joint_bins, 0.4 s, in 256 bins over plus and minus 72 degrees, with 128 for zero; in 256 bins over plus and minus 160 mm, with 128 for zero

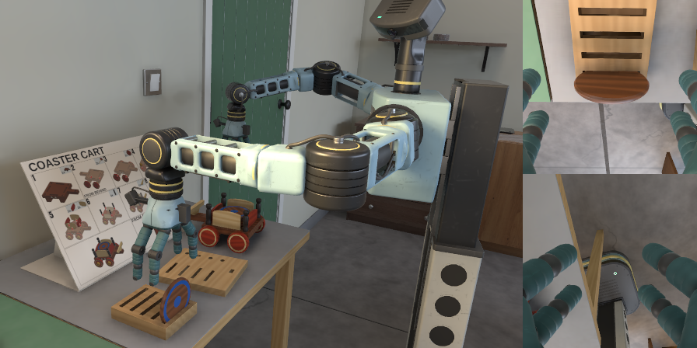R joints 110 35 -120 78 -70 77 -37, 561 -223 158, 1 -1 -100, -30 -95 0, 47, tips 19 -32 131, 19 32 131, -19 31 131, -19 -31 131. L joints 80 80 -82 94 -92 89 -85, 451 452 131, 0 0 -100, -17 -99 0, 101, tips 19 59 131, 19 -59 131, -19 -59 131, -19 59 132. Torso joints 680. Base. Camera 91 1117 533, 26 -92 -28, -96 -28 5

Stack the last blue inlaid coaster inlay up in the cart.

128 128 128 128 128 128 128 107 128 128 128 128 128 128 128 128 128 128 128 128 123 127 125 128 126 120 128 231 128 128 128 128 128 128 128 128 128 128 128 128 128 128 128 128
